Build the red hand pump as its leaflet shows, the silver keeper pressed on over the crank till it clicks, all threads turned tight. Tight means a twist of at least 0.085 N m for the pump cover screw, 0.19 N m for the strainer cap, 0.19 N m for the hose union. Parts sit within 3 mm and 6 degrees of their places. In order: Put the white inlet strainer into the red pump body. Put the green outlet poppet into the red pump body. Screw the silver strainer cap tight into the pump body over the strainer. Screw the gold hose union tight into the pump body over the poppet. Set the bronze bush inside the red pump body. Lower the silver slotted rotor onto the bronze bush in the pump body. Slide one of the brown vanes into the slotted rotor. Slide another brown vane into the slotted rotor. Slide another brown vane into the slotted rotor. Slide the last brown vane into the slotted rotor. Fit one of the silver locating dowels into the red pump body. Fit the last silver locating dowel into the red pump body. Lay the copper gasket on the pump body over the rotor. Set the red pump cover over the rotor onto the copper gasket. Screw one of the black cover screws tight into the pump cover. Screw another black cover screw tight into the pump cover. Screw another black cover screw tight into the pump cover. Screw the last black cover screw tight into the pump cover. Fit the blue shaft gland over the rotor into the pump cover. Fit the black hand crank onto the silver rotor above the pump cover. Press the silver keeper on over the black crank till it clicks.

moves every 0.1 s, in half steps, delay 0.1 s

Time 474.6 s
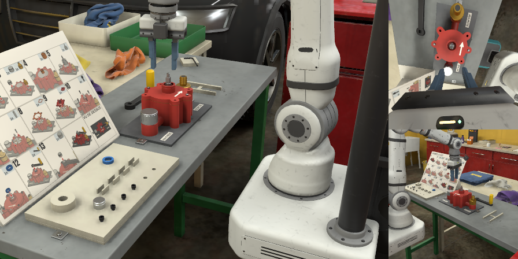C526 R482602541499600500599501490043e556513497

R482532371500440500500
R483540372497440501500
R482544373497440501500
R484546375497440501500
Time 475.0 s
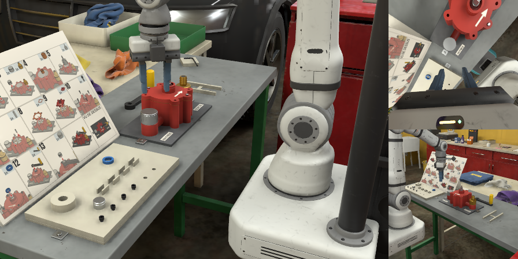C526 R478609516499600500595501531043e560512492

R483546376498440499500
R483548376498440499500
R481550375499440502500
R483552376497440501500
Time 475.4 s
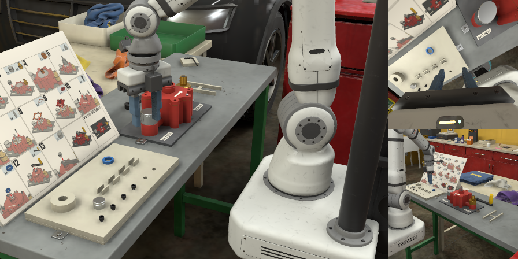C526 R475618491499600500574500567043e556513491

R484552382497442501500
R484548393497448501500
R487546412497456501500
R491542438498468499500
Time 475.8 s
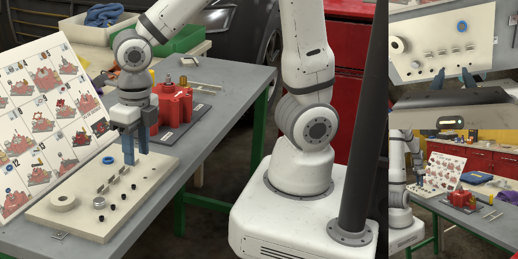C526 R471628468499600500544501590043e545514487

R494540464500480500500
R498524485499490502500
R500510496
hold
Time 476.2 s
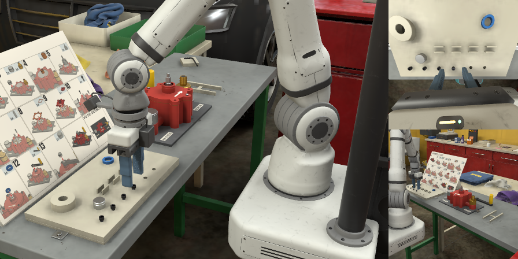C526 R470634462499600500532501595043e538516483

hold
R500510500500500500479
R502520501
R502526501
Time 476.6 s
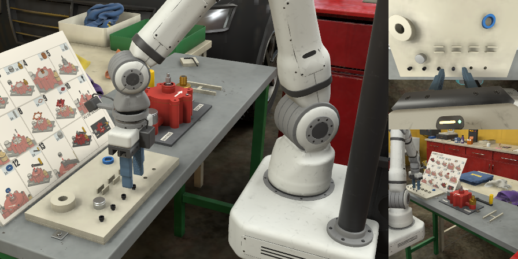C526 R470635462499600499532501595039e538516483

R500522500
R500512500
hold
hold
